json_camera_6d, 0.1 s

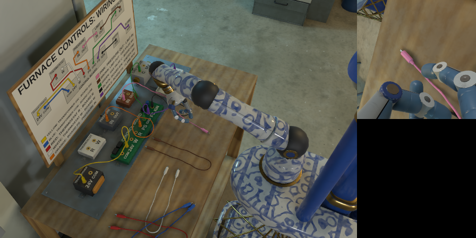R 49 -6 1505, 53 77 37, -64 7 77, 24, tips 0 28 102, 14 8 146, -13 8 147. Base. Camera 2071, 1 -63 -77
{"arm": {"position": [0.049, -0.006, 1.505], "rotation": [-0.564, 0.640, -0.521, -0.635, 0.066, 0.769], "gripper": 0.024, "thumb": [0.000, 0.028, 0.102], "index": [0.014, 0.008, 0.146], "middle": [-0.013, 0.008, 0.147]}, "base": [0.000, 0.000, 0.000]}

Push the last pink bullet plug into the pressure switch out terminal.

{"arm": {"position": [0.061, 0.010, 1.514], "rotation": [-0.564, 0.640, -0.521, -0.595, 0.122, 0.794], "gripper": 0.023, "thumb": [0.000, 0.028, 0.102], "index": [0.014, 0.007, 0.146], "middle": [-0.013, 0.008, 0.147]}, "base": [0.000, 0.000, 0.000]}
